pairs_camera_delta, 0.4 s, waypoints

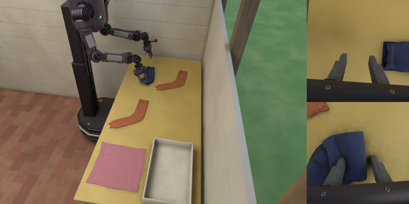R -89 -191 2069, 25 82 51, -84 45 -30, 48. L -21 -441 2244, 26 73 64, -8 67 -73, 41. Base. Camera 1280, 3 -74 -68

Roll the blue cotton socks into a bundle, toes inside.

R: position x=+11 y=-6 z=+4 rotation rx=+0.0 ry=-0.1 rz=+0.1 grip=-48 | L: position x=+1 y=+0 z=+0 rotation rx=+0.0 ry=-0.4 rz=-0.2 | base forward=+0 left=+1 turn_left=+0.0
